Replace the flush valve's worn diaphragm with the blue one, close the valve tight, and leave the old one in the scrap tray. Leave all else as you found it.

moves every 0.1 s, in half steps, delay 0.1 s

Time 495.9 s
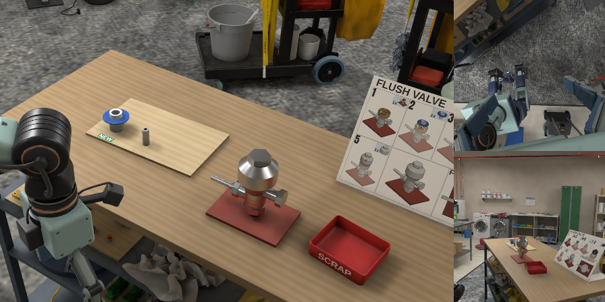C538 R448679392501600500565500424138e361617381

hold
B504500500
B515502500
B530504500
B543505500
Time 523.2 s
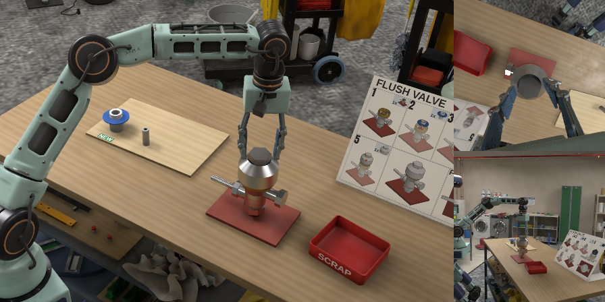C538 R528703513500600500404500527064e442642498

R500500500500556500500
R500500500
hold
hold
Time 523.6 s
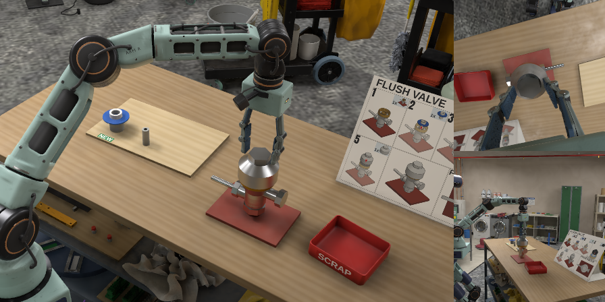C538 R528703513500600500413500550064e442642499

R500500500500500500470
hold
hold
hold
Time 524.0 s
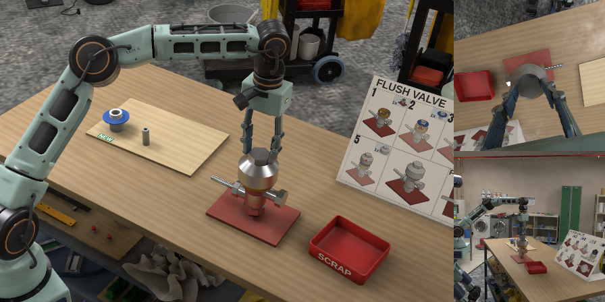C538 R528703513500600500413500550046e442642499

hold
hold
R500500500500488500500
R500500500500450500500
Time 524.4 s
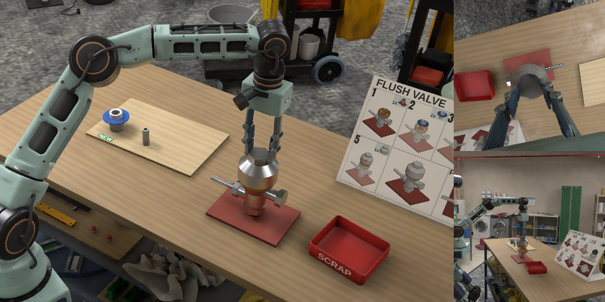C538 R528703513500600500412500547046e442642499

R500500500500412500500e501490489
R500500500500394500500
R500500500500392500500
R500498500500394500500
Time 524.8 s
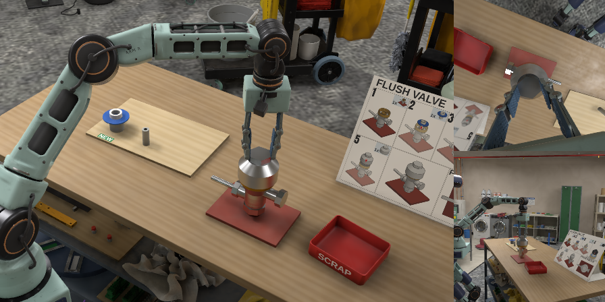C538 R528703513500600500403500475046e442639495

R500498500499394502500
R501498498499394502500
R501498498499392502500e506494485
R500498500499394502500
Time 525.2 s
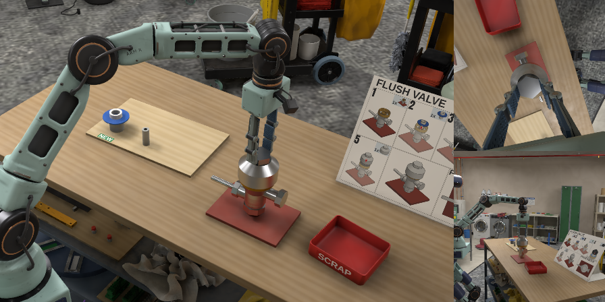C538 R528703513501600500453500412046e443636491

R500498500499394502500
R500498500499392502500
R502498501499394502500
R502498501499394502500
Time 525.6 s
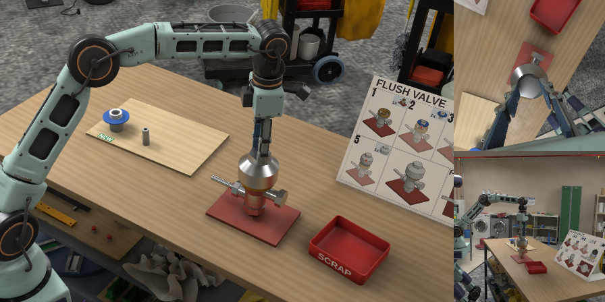C538 R528703513501600500533500406046e444634486

R502498501499394502500
R502496501499394502500e507500490
R500496500499392502500
R500496500500392500500
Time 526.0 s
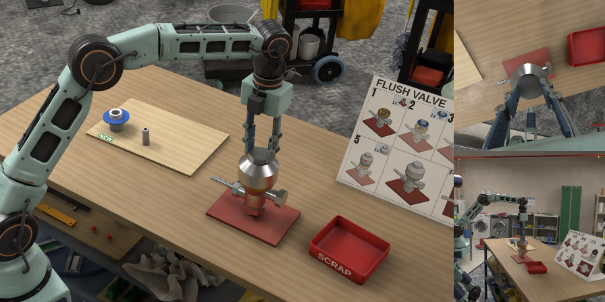C538 R528703513500600500595500470046e446633483

R499496502500392500500
R499496502500394500500
R499496502500394500500
R499496502500394500500
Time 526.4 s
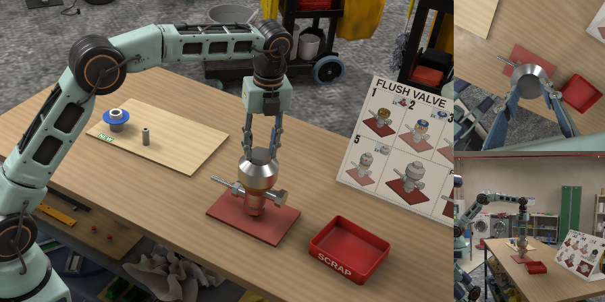C538 R528702513500600500591500541046e447632479

R499496502500404500500
R500496500500444500500
hold
hold
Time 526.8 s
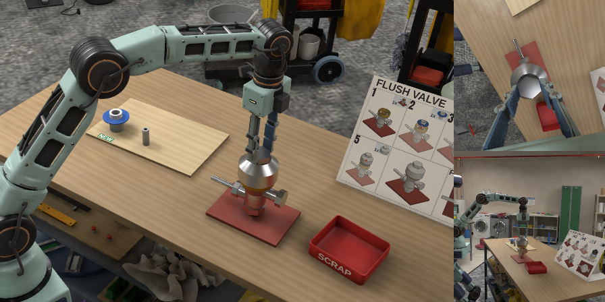C538 R528702513501600500564500577046e448632477

hold
R498480499
R498462499
R500442500502506501500
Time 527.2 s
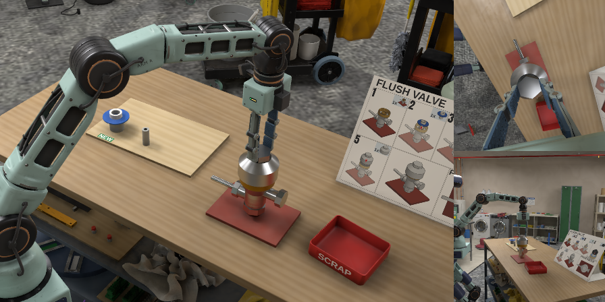C538 R528698513501600500564500577046e448632476

R499432502499512502500
R494438508499518502500
R484450517500522500500
R473474529501526498500
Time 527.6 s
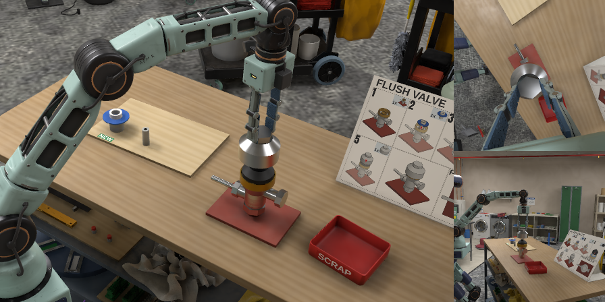C538 R527685515500600500574500567046e450633477

R463492540500528500500e471492521
R454510548500530500500e466490523
R452524554500534500500
R451534551500536500500
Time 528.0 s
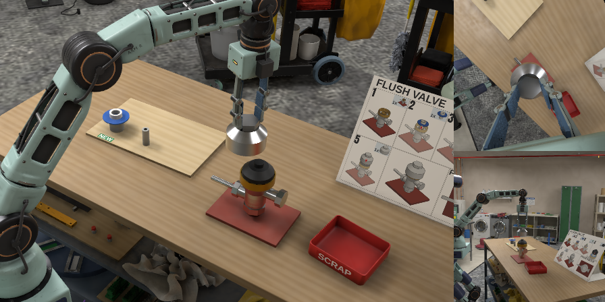C538 R517688525500600500588500548046e442631481

R453536550500536500500
R454538548499536502500
R454540548499534502500
R453542550500536500500
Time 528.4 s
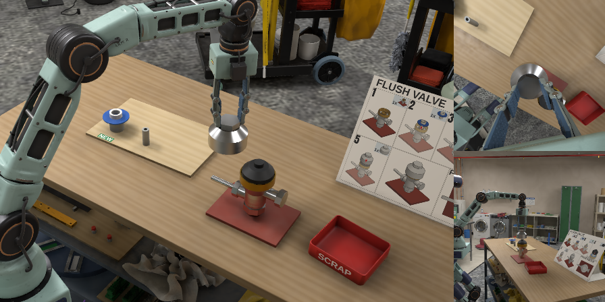C538 R507697536500600500597500522046e436630485

R453540550501536498500
R454538548500536500500
R455538547500536500500
R454542548500536500500
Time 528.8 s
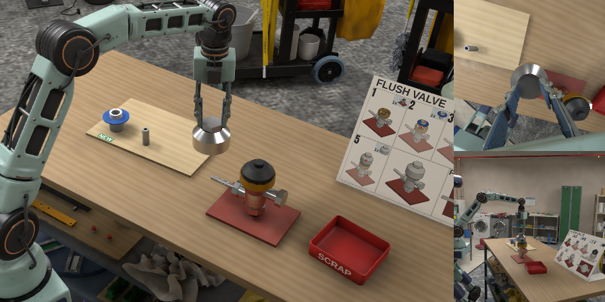C538 R497707547500600500600500494046e431630490

R454540548502534501500
R457540547502534501500
R457544547500536500500
R458548546500536500500
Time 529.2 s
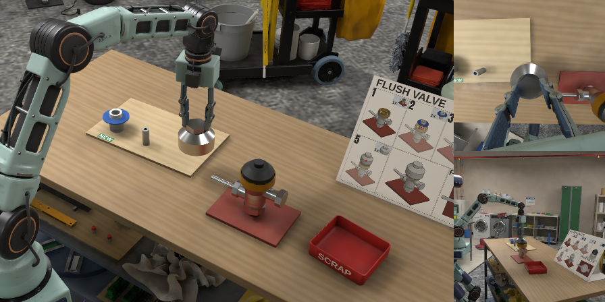C538 R488717558500600500594500467046e427633496

R461550540500534500500e478518534
R469550533500530500500
R478546525500522500500
R487538511500512500500
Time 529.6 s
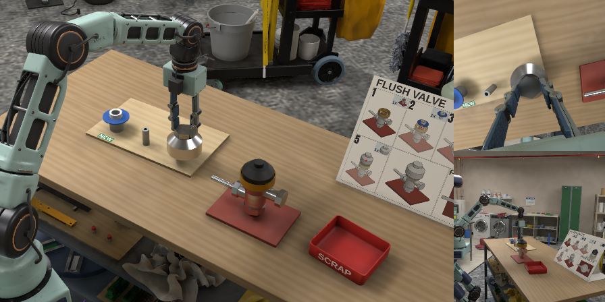C538 R480730566500600499584500446046e423637503

R495528504
R497522501
R498514499
R500504500
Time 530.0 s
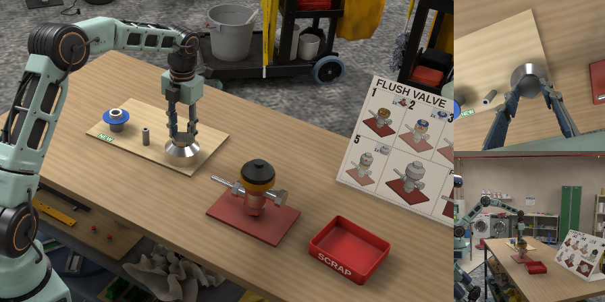C538 R480734566500600500584500445046e424638504

R500504500500500500500
hold
hold
R500498500
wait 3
R500500500500500500516
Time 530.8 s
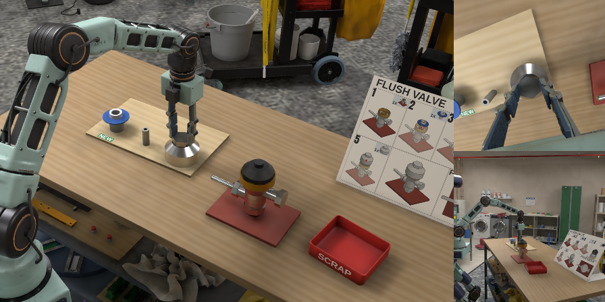C538 R480734566500600500584500445046e424638504

hold
hold
hold
R500494500
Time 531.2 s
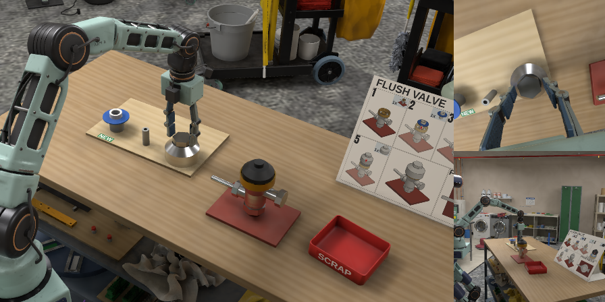C538 R480734566500600500584500445062e424638504

R501476498
R506458492500502500500
R521448477500506500500
R537448460500512500476
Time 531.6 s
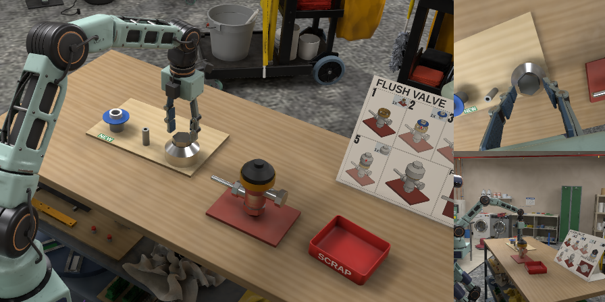C538 R481727565500600500583500444062e424635501

R552448444500516500500
R560450432500518500500
R567454429500520500500
R568456427500520500500
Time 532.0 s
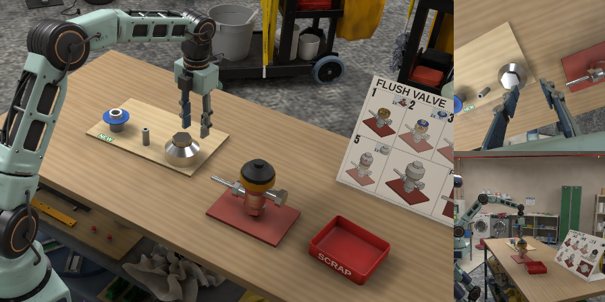C538 R493716552500600501576500435039e428632494

R568460427499520502500
R566462426497520501500
R566462426498520499500
R569462425500520500500e528504485
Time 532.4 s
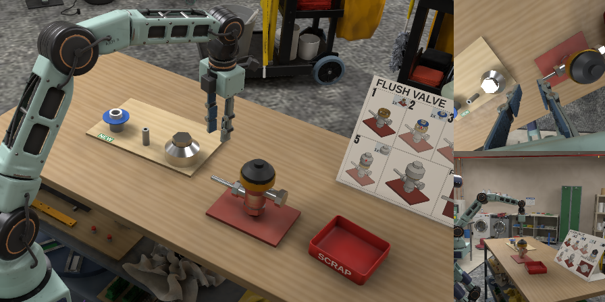C538 R508707535500600500564500424038e434631489

R565466428500518500500
R562474433498516499500
R557484439498516499500
R546498452500514500500
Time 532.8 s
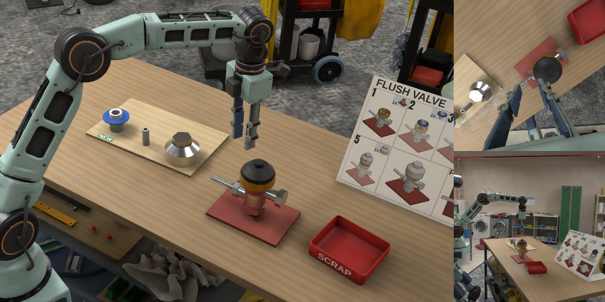C538 R522700520500600500553500415038e442633486

R531516467500510500500
R518526478499506497500
R507534490499504497500
R501532498500502500500
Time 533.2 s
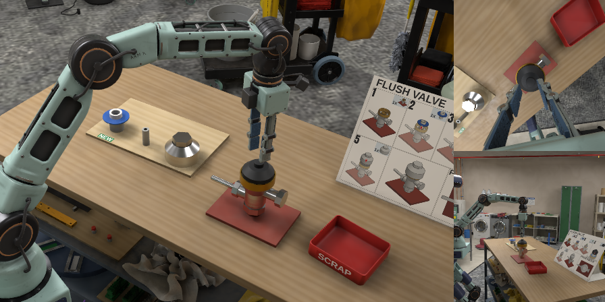C538 R528704513500600500547500412038e445634485

R500526500
R502516501
R499506502
hold
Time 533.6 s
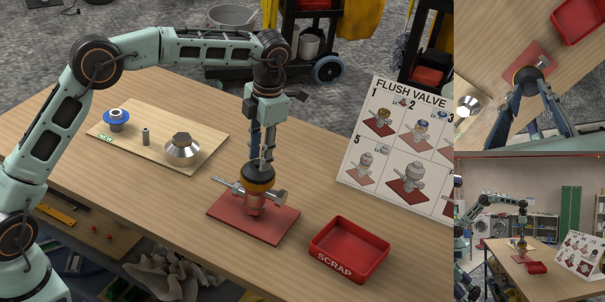C538 R528708513500600500547500412038e445635486

R500500500
R500500500500500500476
hold
hold
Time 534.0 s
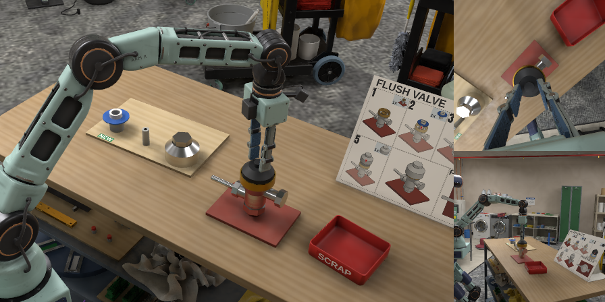C538 R528708513500600500547500412025e445635486

hold
hold
hold
hold
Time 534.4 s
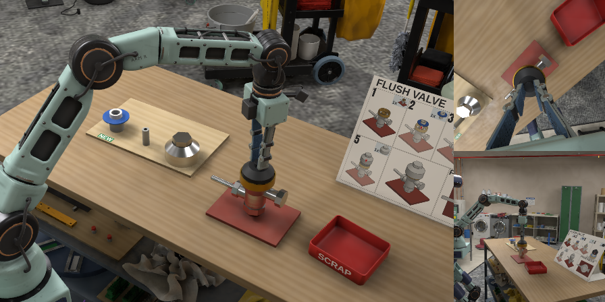C538 R528709513500600500547500412022e445635486

hold
R500484500
R500466500
R499452502
R496448507500498500500
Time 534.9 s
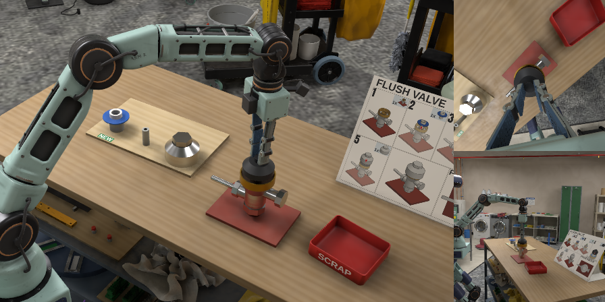C538 R528701513500600500547500412022e445634485

R486454522500496500500
R473466538500492500500
R459482560500488500500
R449494575500486500500
